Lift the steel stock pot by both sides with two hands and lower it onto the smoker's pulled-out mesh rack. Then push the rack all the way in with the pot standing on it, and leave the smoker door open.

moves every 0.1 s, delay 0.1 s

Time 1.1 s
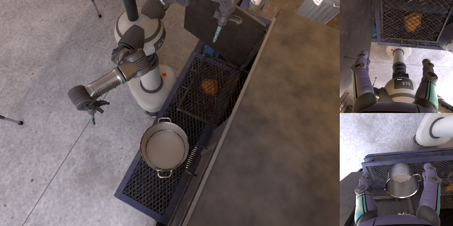C574 R434686302500600500545500589083t500450596i508549597m492549597e475650338 L556669387500600500455500411083t500550596i508451597m492451597e521653421

hold
R500502500 L500502500e500503500
R500509500e500509500 L500509500e500509500
R500517500e500517500 L500517500e498515501
R500523500e501521500 L499523501e496515503
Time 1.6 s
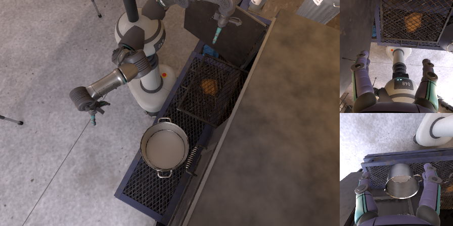C574 R434690302500600500545500589083t500450596i508549597m492549597e476654338 L556674387500600500455500411083t500550596i508451597m492451597e521656422

R500525500e501522499 L499525501e496516503
R500522501e500521500 L500522500e498519501
R500520501e500520500 L500520500e500520500
R500516500e499519500 L500516501e503523499
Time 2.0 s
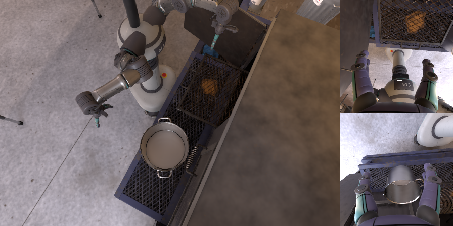C574 R434700302500600500545500589083t500450596i508549597m492549597e476664338 L556684387500600500455500411083t500550596i508451597m492451597e520664422

R500508500e498514501 L500509501e505522497
L500502500e503511498
hold
hold
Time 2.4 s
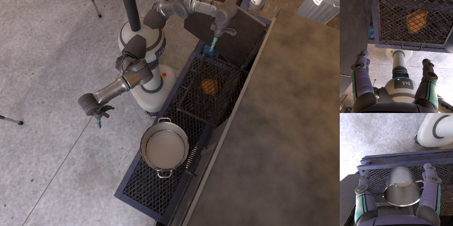C574 R434702302500600500545500589083t500450596i508549597m492549597e475667338 L556686387500600500455500411083t500550596i508451597m492451597e521670421

hold
R502501497499501499500 L497502497498501500500t500499500i500501500m500501500
R505502493498502497500t500504500i500496500m500496500 L492506492496503500500t500496500i500504500m500504500
R510504488496502495500t500508500i500493500m500493500 L485510484493506500500t500492500i500508500m500508500
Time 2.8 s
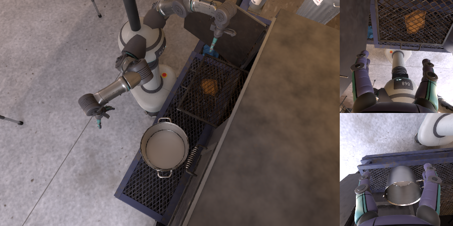C574 R434703301501600499546500589083t500450596i508549597m492549597e475667338 L555687386500600498454498411083t500549596i508451597m492451597e520668422

R515506483493504493500t500510500i500490500m500490500 L478515477489508499500t500490500i500510500m500510500e481483510
R519507478492505490500t500511500i500489500m500489500 L474518470486510497500t500489500i500510500m500510500e483485513
R522507475491505489500t500509500i500489500m500489500 L472519464485511496500t500491500i500510500m500510500e488490509
R522508474491505488500t500507500i500489500m500489500 L472520461485511495500t500493500i500511500m500511500e495495505
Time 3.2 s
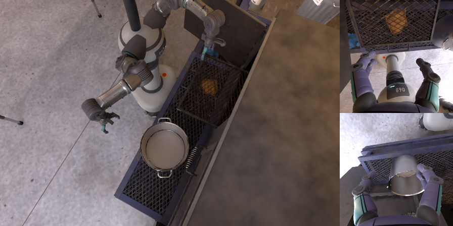C574 R442705293513598489551503586063t500462596i508537597m492537597e475668337 L546694374502598481442485420063t500538596i508463597m492463597e513662426

R523509475491505488500t500505500i500489500m500489500 L474520460484511494500t500495500i500511500m500511500e498498501
R523510475491505488500t500505500i500494500m500494500 L476520458484512493500t500495500i500506500m500506500e500503495
R522510475492505487500t500506500i500496500m500496500 L478520457484512494500t500494500i500504500m500504500e503507490
R522511475492505487500t500507500i500497500m500497500 L479519457484512495500t500493500i500504500m500504500e503510486
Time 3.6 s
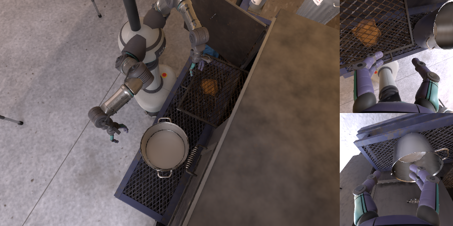C574 R452709281529592474558504581046t500469597i508526597m492526597e476670335 L534703356505591458427474436046t500531596i508473597m492473597e511661426

R522512476492506487500t500501499i500495499m500495499 L481518457483512495500t500499499i500505499m500505499e503513483
R522513476493507487500t500515496i500484496m500484496 L483520457483512495500t500485497i500516497m500516497e506517480
R522515477494507486500t500501500i500499500m500499500 L484520457482512496500t500499500i500501500m500501500
R521517478494506486500t500501501 L485521457481512496500t500499500
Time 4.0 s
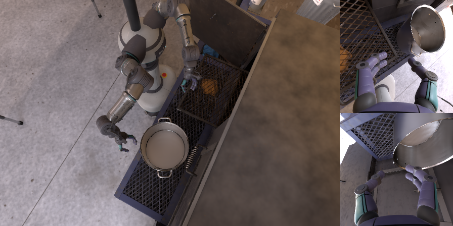C574 R462715270544581461566500575027t500479595i508517595m492517595e475672333 L526711336501577436415467459027t500521595i508483596m492483596e513667418

R519519480494506487500t500496501 L487522459482511495500i500493501m500493501
R515519484494506488500t500499500 L490522465483509495500
R512518488495505489500 L492522471485508495500e515536484
R509518491496503491500 L494521478487506495500e518538488
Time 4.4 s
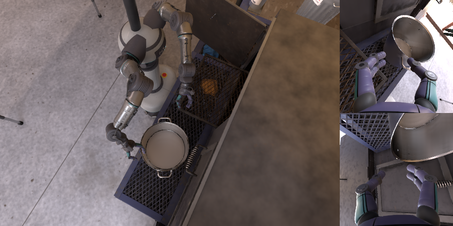C574 R471724262556566449573492568035t500476596i508523597m492523597e474676328 L520722318494556417407466484035t500524596i508477597m492477597e519684407

R506518494497502494500 L497520483489504496500e514536492
R503515497498501496500 L498517489493503497500e509528495
R501510499 L499513495497501498500e505518497
R500506500500500500500 L500507499499500499500
